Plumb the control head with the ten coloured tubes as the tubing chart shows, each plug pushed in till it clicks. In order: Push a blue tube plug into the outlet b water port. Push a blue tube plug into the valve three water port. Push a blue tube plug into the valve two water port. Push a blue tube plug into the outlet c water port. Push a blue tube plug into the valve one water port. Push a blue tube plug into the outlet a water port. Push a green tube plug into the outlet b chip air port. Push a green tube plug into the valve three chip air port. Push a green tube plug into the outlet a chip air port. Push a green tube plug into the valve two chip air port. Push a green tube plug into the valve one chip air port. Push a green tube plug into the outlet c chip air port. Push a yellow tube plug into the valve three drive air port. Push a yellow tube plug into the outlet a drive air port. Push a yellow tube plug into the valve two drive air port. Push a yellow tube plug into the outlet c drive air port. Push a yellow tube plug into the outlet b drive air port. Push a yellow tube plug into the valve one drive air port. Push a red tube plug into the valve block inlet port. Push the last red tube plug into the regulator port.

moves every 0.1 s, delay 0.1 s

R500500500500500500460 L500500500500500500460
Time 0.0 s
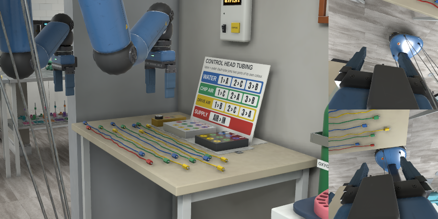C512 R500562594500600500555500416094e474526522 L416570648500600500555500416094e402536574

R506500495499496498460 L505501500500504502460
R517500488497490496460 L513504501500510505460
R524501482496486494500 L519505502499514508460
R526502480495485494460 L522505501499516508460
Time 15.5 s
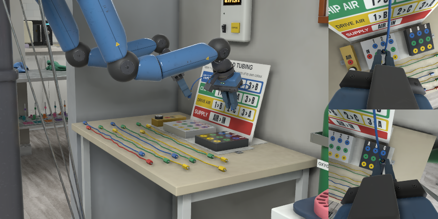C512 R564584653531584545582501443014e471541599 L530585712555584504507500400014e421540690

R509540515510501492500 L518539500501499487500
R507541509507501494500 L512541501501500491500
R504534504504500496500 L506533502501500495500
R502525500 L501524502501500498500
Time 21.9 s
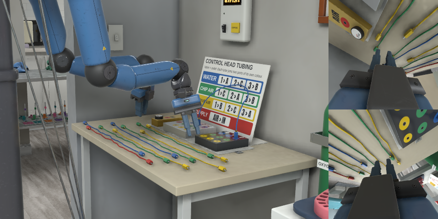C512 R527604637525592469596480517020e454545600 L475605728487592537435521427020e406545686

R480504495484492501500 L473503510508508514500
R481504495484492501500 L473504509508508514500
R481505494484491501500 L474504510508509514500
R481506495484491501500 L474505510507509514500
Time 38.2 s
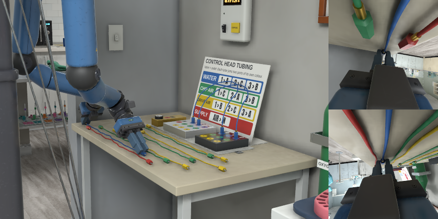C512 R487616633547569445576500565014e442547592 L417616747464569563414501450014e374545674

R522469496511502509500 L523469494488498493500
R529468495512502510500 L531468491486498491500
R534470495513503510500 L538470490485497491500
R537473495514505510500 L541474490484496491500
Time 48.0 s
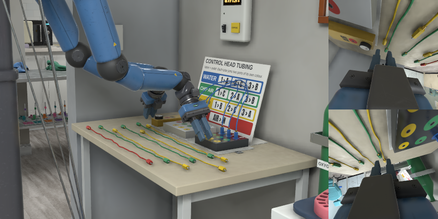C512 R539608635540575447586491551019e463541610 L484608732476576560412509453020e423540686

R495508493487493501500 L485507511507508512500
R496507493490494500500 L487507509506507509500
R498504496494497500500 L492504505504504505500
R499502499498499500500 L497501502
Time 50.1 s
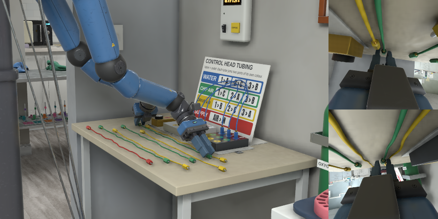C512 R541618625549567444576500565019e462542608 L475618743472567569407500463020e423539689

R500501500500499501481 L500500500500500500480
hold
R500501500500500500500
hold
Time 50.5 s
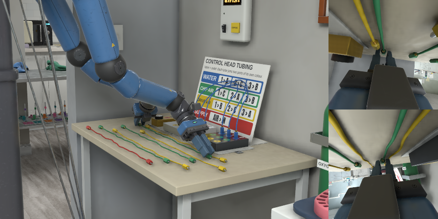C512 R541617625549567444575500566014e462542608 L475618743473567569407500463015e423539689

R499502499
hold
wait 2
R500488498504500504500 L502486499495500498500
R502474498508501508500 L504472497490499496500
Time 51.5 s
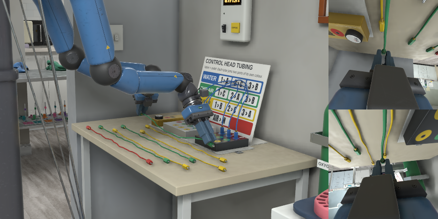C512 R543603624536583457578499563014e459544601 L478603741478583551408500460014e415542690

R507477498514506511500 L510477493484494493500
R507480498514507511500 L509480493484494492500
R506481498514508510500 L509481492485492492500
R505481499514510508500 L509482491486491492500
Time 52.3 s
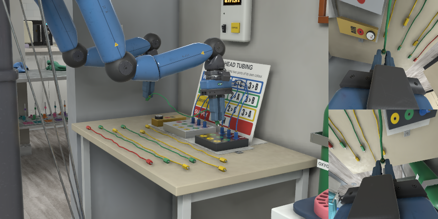C512 R548586623504600491592500540014e473540600 L486587733494600507422500438014e418540696

R503490503508516502500 L509490490493484494500
R502490503507517502500 L508491490495484495500
R501491504506517501500 L508492491496484495500
R502493505505518500500 L509494491497483495500
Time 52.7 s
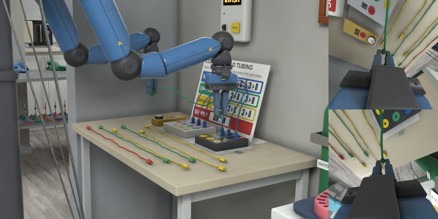C512 R549582625500600503599500516014e475540599 L490582729503600498439500421014e419540696

R502495506505518500500 L509495491497482496500
R501495507504518500500 L510495490498483497500
R501496508504518500500 L511496490498483496500
R501496509504518499500 L511497490499483496500
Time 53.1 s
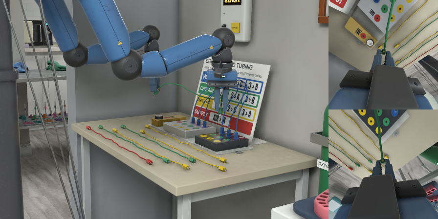C512 R550580628501600509599500488014e475540599 L495580725509599496462500407014e418540695

R500497511505518499500 L512498490499483495500
R500498514506517498500 L514498490498483493500
R502499517508516497500 L517498490498485491500
R503500519511514495500 L519500490499487489500
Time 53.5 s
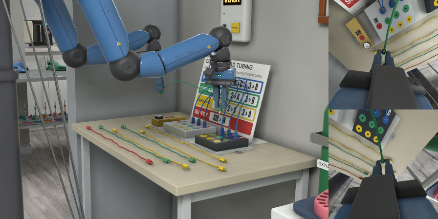C512 R550579633507598517592500461014e472541599 L501579721519598497488500401014e417541693

R504502521513512493500 L521503490500489487500
R505505522514510492500 L523505491500491484500
R506508522515507491500 L523508493500493482500
R507514522515504490500 L523513494501495481500
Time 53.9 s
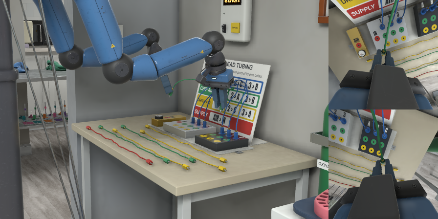C512 R553580643521592533584500446014e466543597 L511581716539592501504500400014e413543690

R509524521515503490500 L522524497501497482500
R510534519514502490500 L521534499501499483500
R509540513511501492500 L516540501501500486500
R507541507507500494500 L511540502501500490500
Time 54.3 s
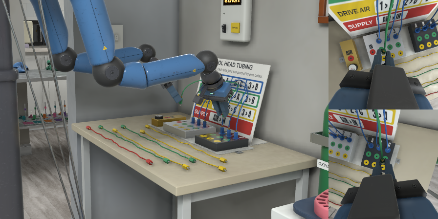C512 R556592652535579550582501443014e461545595 L520593715561579504508499400014e408544688

R505535502504500496500 L505534502501500495500
R502525500 L501524502501500498500
R500513500 L500513501
hold
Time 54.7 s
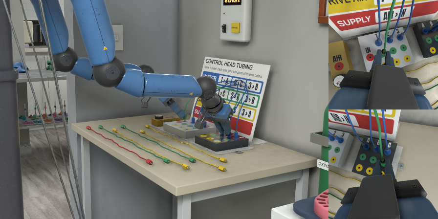C512 R558606653538575554582500442014e462544595 L522606716567574505508500400014e409544689

R500500500
L499500500
hold
hold
hold
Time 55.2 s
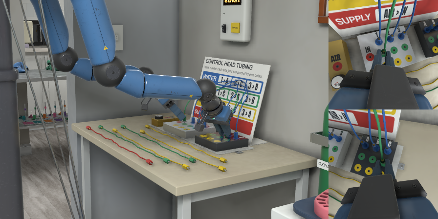C512 R558606653538575554582500442014e462544595 L522606716567574505508500400014e409544689

R500502499 L500502500501500500500
R500504499499500499500 L500504501502500500500
R500505499 L500505500
R500506500 L500506500
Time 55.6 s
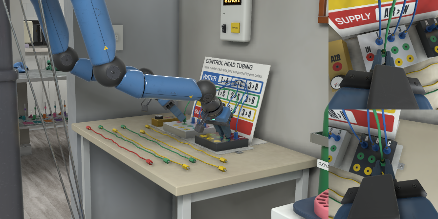C512 R559607653539575554582499442014e462544595 L522608716567574507508502400014e410544689

R499508500 L500508500
R499509500 L500510500
R500512500 L499512500
R500514500 L499514500
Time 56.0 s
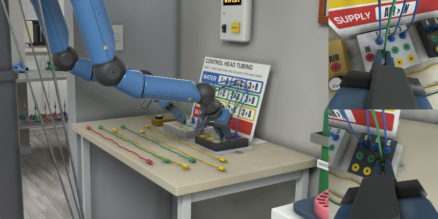C512 R558609653540574555582498442014e463544596 L523609716568573507508502400014e410544689

R499515500 L499516500
R500514500 L500515500
hold
hold
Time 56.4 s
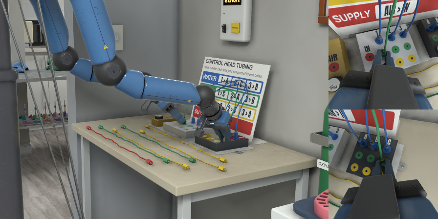C512 R558610653540573555582498442014e464544596 L522610716569572507508502400014e411543689

R499508500 L499509500
R499505499 L499505500
R500501499 L499502500
R500499499 L500500500
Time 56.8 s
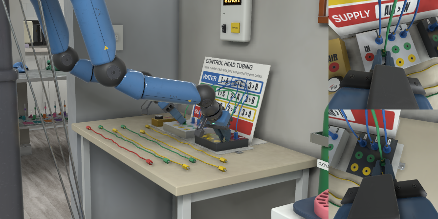C512 R558610653539574554582499443014e463544596 L522610716567574506508501400014e410544689

R500498500 L500499501
hold
hold
R500500499 L500501500
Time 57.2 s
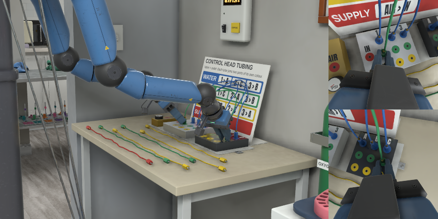C512 R558610653539575554582499443014e463544596 L522610716566574506508501400014e410544689

R500501499501500500512 L500502500500499500512
hold
hold
hold
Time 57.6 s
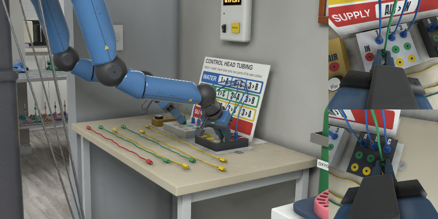C512 R558610653539575554582499443026e463544596 L522610716567574507509502400024e411544689

hold
L500502499
hold
R500501500
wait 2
R494498492 L490499498
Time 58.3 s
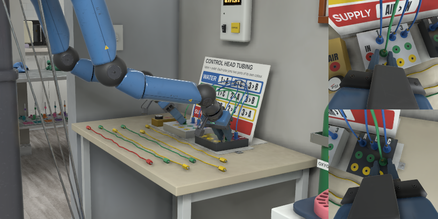C512 R558610653539575554582499443026e463544596 L522610717567574507509502400025e411544689

R489494485499500500494 L481495497500501501495
R488491485495498500500 L478492498503503505500
R489492487490495500500 L480491499505506509500
R490494489487493501500 L481493500506508512500
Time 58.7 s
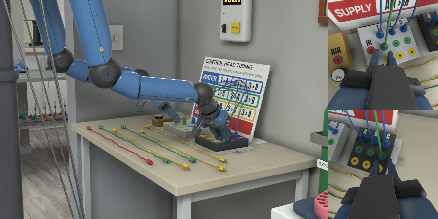C512 R554607647537578551583496445024e457545593 L515608715563578507505505400026e404545687

R491496490485492501500 L483495502507508514500
R492497491484491501500 L483497503508508515500
R491497490484491501500 L483497503508508514500
R490496489484492501500 L482496502507508514500
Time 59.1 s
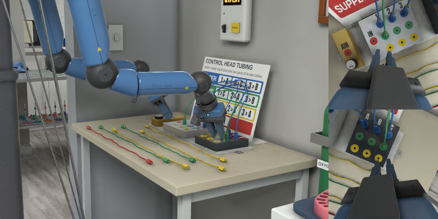C512 R550606643531588536590486458020e457545594 L507606716547588509491515402020e404545687

R488496490484492501500 L482496502507508514500
R488497491484491501500 L482497502507508514500
R489498491484491501500 L482499503507508515500
R490499491484492501500 L482499503507509515500
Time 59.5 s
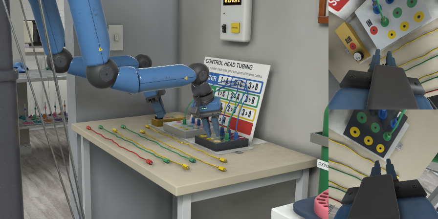C512 R545604638526595517594479474020e457545595 L499604717529595514475522406020e406545687

R490499491484492501500 L483499503507509514500
R489499490484492501500 L483499503508508514500
R488499490484492501500 L482500503508508514500
R488500491484491501500 L481500503507508514500
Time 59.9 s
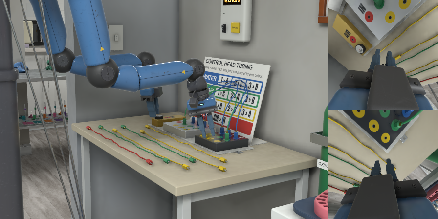C512 R540604634524597497597476492020e456545597 L491604719510597523457525413020e408545686

R488501491485491501500 L481501504507508514500
R488501491485492501500 L482501504507508514500
R488501491484492501500 L483501503507508514500
R489502491484492501500 L482502503507508514500
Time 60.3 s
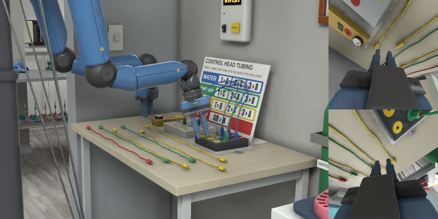C512 R535604630525594477597477510020e455545598 L483604720493594533442523422020e409544686

R489503491484492501500 L482503504507508514500
R488503492484492501500 L482503504508508514500
R488504492484491501500 L482503504508508514500
R489505492484491501500 L483504503507508514500
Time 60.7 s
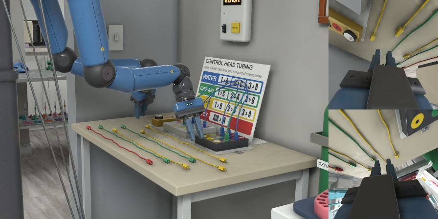C512 R530605626528586458595483528020e453545599 L475606722478587545428517433020e409544684

R489505492485492501500 L483505504507508514500
R489506492485492501500 L484506504507509514500
R489508492485492501500 L484507503507508514500
R491508493486493501500 L485507503506507512500
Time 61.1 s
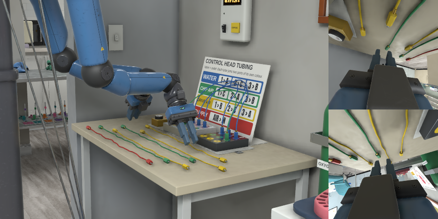C512 R525608622533575443590493543020e452545600 L467608724467575557417507444020e410544683

R493508495489494501500 L487507503505506509500
R496505497494497500500 L492505502503503506500
L497502500
R499500500500500500500
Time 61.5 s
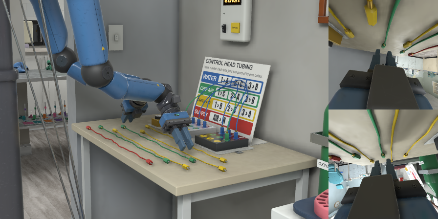C512 R523611620537567435587500549020e452545601 L463611725463567564413500450020e410544683

L500500500500501500500
hold
hold
R505508492 L495508508
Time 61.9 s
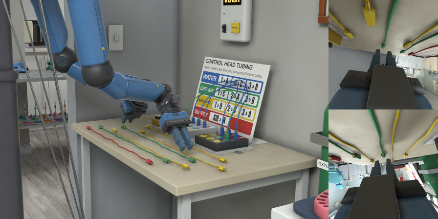C512 R522611621537567435587500549020e452545601 L463611725463567565413500451020e410544683

R509516485 L492516516
R508516485 L492516515
R506512489 L495512511
R503507494 L497507506
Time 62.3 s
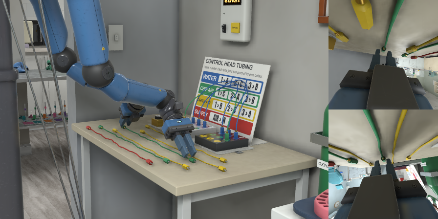C512 R525617615537567435587500549020e453545600 L460617730463567564413499451020e410544684

hold
hold
R500499500500500500480 L499499499500501499480
hold
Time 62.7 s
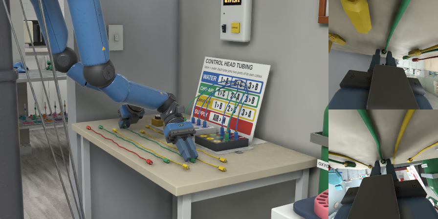C512 R526618614537567435587500549020e454545600 L459618731463567564413500451020e409544684

L500500500501500500500
hold
hold
hold
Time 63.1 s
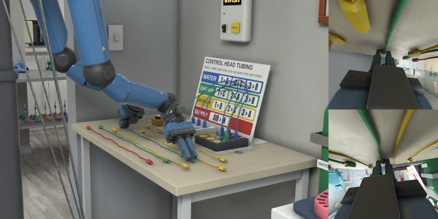C512 R526618614537567435587500549014e454545600 L459618731464567565413501451014e409544684

hold
hold
R502486501504500503500 L502486500495500498500
R505473502509501505500 L505472501490499495500
R507467503513502507500 L508468501487498493500
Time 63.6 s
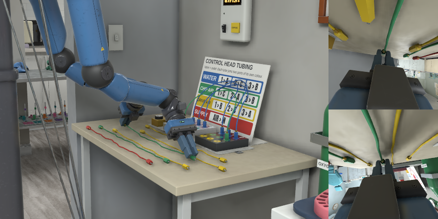C512 R527612615534573440587500549014e452546598 L461612731466573560413500451014e405545684

R509467504515502508500 L511468500486497492500
R511470506516503508500 L514470500485497491500
R512474506516504508500 L516474500485496490500
R513477507516505508500 L517477500485495490500
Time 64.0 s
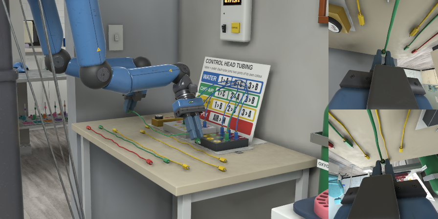C512 R532599617521589459589499545014e453546596 L466599731475588540416501446014e404545686

R513479508516506508500 L517479500485494491500
R512480508515508507500 L517481500486493491500
R512481508515509506500 L517482499487491490500
R512483509515510506500 L517483498488490490500
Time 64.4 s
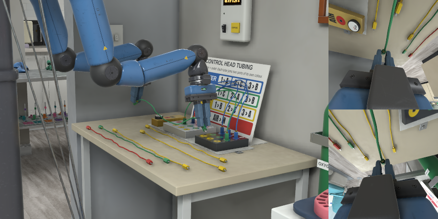C512 R537590621508598480594500534014e461544598 L474590731486598517422500437014e409544690

R511485510514511505500 L518484497489489490500
R510486511512513503500 L518487495491487491500
R509487511511515502500 L517488495492485492500
R507488512509516501500 L517489494494484493500
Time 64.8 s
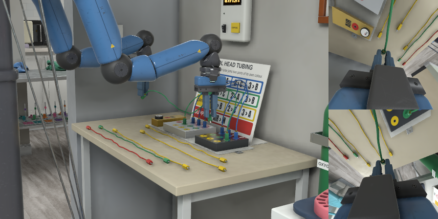C512 R542584626500600498599500515014e469542599 L482584729498600502436500423014e413542694

R505490513507516501500 L517490493495483494500
R505492514506517500500 L516493492496482494500
R504493515506518500500 L516494491498482495500
R502494516505518499500 L517494490498482495500
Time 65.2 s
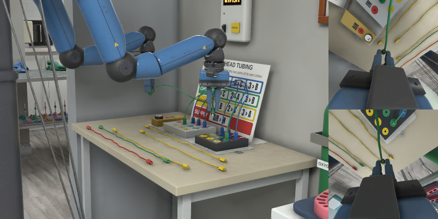C512 R544580632501600508599500489014e471541599 L489581726507600497459500409014e415542694

R502495517505518499500 L518495489498482495500
R501497520506517499500 L519497488498483495500
R501497523506517498500 L521498487499483494500
R500498527508516496500 L524498484499484491500
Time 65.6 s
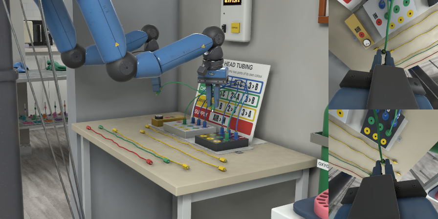C512 R545578641506599515593500463014e471541601 L498579720516599498485500401014e417541693

R500500530511514495500 L527499482499486488500
R500502533513511493500 L529502482499489485500
R500504534514508491500 L530504482500491483500
R500509534515506491500 L531508483500494482500
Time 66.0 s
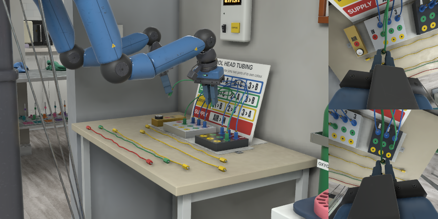C512 R545579655519593531585500447014e465543600 L511580713536593501504500400014e415542690

R502514533516504490500 L530514485501496482500
R504524530516502489500 L529524488501498481500
R505534526514501490500 L526533491502499482500
R506540519511501492500 L519539495502499486500
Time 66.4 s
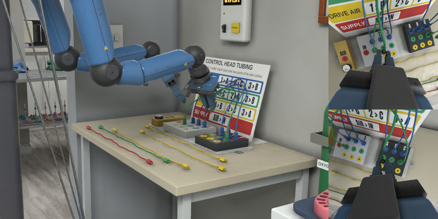C512 R546590668534580549582501443014e458545598 L524590707559580505508500400014e411544687

R505541511507501494500 L512540499501500491500
R503534504504500496500 L505534501500500495500
R502524501 L501525501
R501513500 L500513501
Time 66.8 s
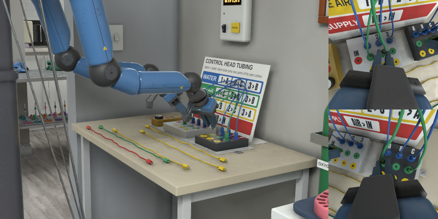C512 R548604672538574555582500442014e459545599 L527605707566575506509499400014e412543687

L500504500
hold
hold
hold
hold
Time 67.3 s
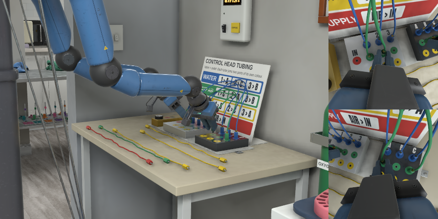C512 R548606672538574555582500443014e459545599 L528606707566575506509500400014e413543687

R500502500 L500502500501500499500
R499504500 L500504500
R499506500 L500505500
R500507499 L500506500
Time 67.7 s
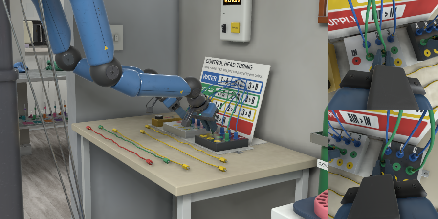C512 R548607672538574555582500442014e459544599 L528608707567574506509501400014e413543687

R500507499 L499507500
R500509500 L500510500
R500512500 L500512500
R500514500 L499514500
